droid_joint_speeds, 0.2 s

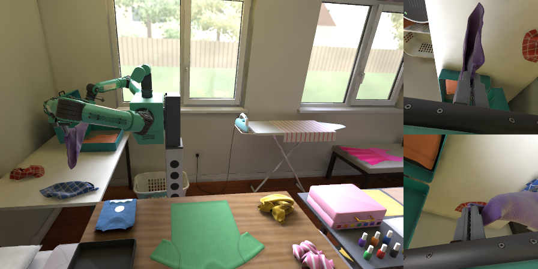R joints 123 60 -113 120 -81 67 -160, 544 -247 1120, 30 23 -93, -61 79 0, 2. L joints 121 42 -116 108 126 -59 -38, 547 115 1122, -1 -43 -90, 100 -2 0, 4. Torso joints 655. Base. Camera -72 1515 1646, -15 -92 -37, -99 15 4

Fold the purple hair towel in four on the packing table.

[0.00, 0.00, 0.00, 0.00, 0.00, 0.00, 0.00, 1.00, 0.00, 0.00, 0.00, 0.00, 0.00, 0.00, 0.00, 0.95, 0.000, 0.000, 0.000, 0.00]
